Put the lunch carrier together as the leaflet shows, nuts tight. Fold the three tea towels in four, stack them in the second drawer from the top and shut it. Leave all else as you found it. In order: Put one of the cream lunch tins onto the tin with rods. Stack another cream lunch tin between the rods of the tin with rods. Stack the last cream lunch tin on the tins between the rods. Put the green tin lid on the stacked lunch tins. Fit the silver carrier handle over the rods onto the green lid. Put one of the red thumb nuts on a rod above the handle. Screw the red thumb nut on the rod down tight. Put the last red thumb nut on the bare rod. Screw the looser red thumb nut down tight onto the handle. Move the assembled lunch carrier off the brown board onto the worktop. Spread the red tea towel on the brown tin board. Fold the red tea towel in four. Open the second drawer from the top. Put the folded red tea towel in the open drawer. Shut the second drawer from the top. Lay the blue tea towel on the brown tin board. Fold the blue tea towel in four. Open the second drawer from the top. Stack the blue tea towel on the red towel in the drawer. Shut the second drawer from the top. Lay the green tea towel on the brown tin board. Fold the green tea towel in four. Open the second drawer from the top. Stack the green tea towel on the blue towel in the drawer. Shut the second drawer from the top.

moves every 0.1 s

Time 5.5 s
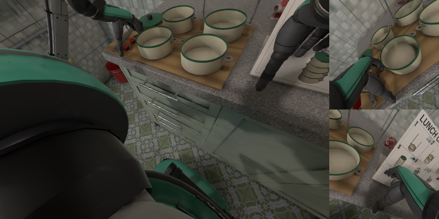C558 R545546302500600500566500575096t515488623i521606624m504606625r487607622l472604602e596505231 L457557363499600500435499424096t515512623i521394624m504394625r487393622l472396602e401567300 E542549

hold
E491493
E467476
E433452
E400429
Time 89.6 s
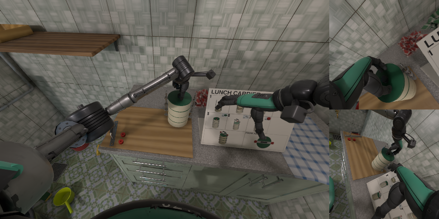C545 R560578319501600500443500582096t515467609i521626610m503627611r487627608l470622587e625523232 L517592377497600503488502401050t515485625i524421626m506421625r490459566l478461559e444565308 E508545

L500482500
L500477500
L499473500
L495473498
L490476498500501501500
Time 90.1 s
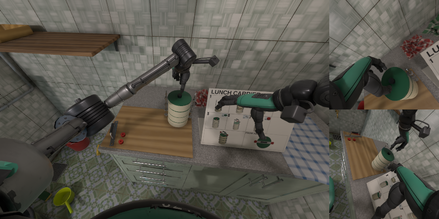C545 R560578319501600500443500582096t515467609i521626610m503627611r487627608l470622587e625523232 L516579377497600503488503401050t515485625i524421626m506421625r490459566l478461559e445561310 E508545

L485485497500504501500
L481493495499508500500
L474500494499511499500
L468505493499513500500e461507492
L463506492500514500500
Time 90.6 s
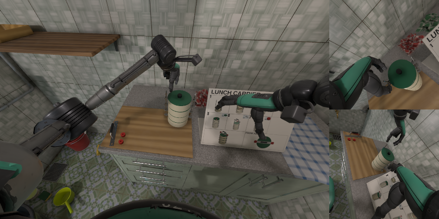C545 R560578319500600500443500582096t515467609i521626610m503627611r487627608l470622587e625523232 L503577373498600502470502405050t515485625i524421626m506421625r490459566l478461559e432562308 E508545

L461506491499514500500
L461507491499514500500
L462506491499514500500
L462506491499514499500
L461506491499514499500
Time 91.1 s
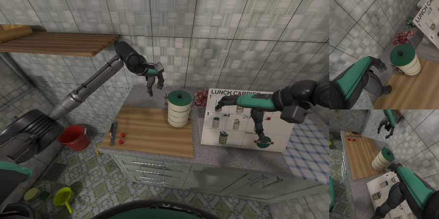C545 R560578319500600500443500582096t515467609i521626610m503627611r487627608l470622587e625523232 L482581368499600502446501416050t515485625i524421626m506421625r490459566l478461559e410565299 E508545

L462507492499514500500
L463507492499514500500
L466507492499514500500
L469507493499515500500
L471508493499515500500
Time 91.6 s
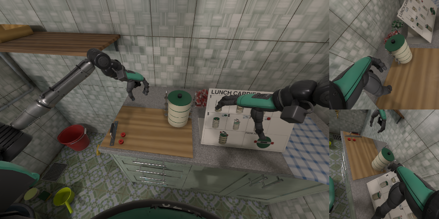C545 R560578319500600501443500582096t515467609i521626610m503627611r487627608l470622587e625523232 L465584364500600501427500431050t515485625i524421626m506421625r490459566l478461559e395563289 E508545

R500500500 L471510494499514500500
L469513493499513500500
L467516491500512500500
L466519491500511500500
L467522490500511500500
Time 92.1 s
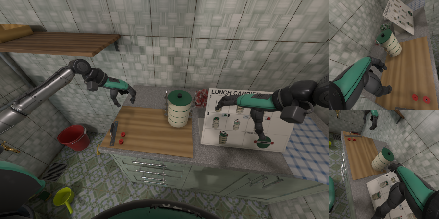C545 R559578319501600501443500582096t515467609i521626610m503627611r487627608l470622587e625523232 L446593359500600500412501452050t515485625i524421626m506421625r490459566l478461559e386561279 E508545

L469524491500511500500
L471526491500511500500
L472527491499512501500
L472527491499513501500
L473526492500513500500
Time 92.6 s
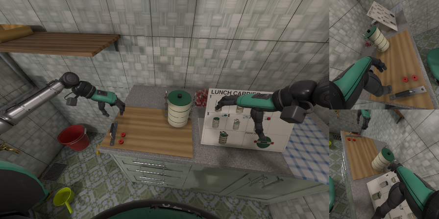C545 R559578319501600501443500582096t515467609i521626610m503627611r487627608l470622587e625523232 L432605355500600500404500471050t515485625i524421626m506421625r490459566l478461559e382560272 E508545

L475524492500513500500m500501500
L481521494500510501500
L487518496500507501500t500499500i500501500
L492519498m500501500
L496520499500501500500e501503500
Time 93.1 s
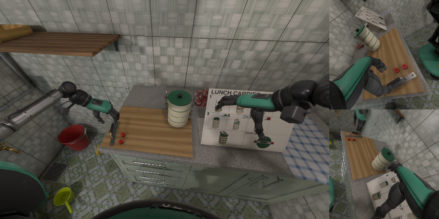C545 R559578319501600501443500582096t515467609i521626610m503627611r487627608l470622587e625523232 L423618352500600500401500487048t515485625i524422626m506422625r490459566l478461559e383563271 E508545

L498519499t501495499i500503499m500503499r500500499
L499516500t500498500i500501500m500501500r500501500
L500511500t500496500i500503500m500502500
L501506499t500501500i500499500m500500501r500500501
L501503499
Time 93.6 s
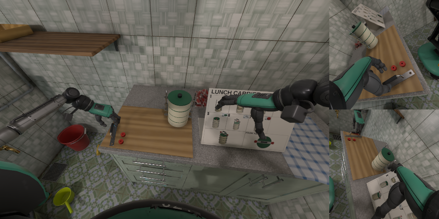C545 R559578319501600501443500582096t515467609i521626610m503627611r487627608l470622587e625523232 L423624351500600500401500487043t515482624i524424625m506424625r490460566l478461559e384564271 E508545

Li500499500
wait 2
L500501501i500501500
L499502501m500501500
L499505501t500495500i500502500m500503499r500500499
L499507501t500498500i500502500m500503500
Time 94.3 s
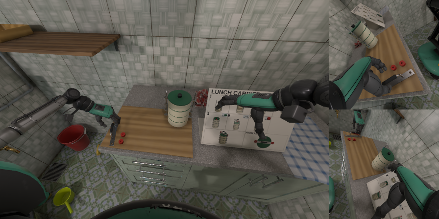C545 R559578319501600501443500582096t515467609i521626610m503627611r487627608l470622587e625523232 L422626352500600500401500487043t515482624i524424625m506424626r490460566l478461559e384565272 E508545

L499510502t500496500i500502500m500502500
L498511502t501491499i499505499m500505499r500500498l501500498
L499511501t500499500i500501500m500501500r500500501l501500500
L500509500t500495499i500503499m500504499r500500499l500500499
L500506500t499503501i500500501m500499501r500500501l500500501
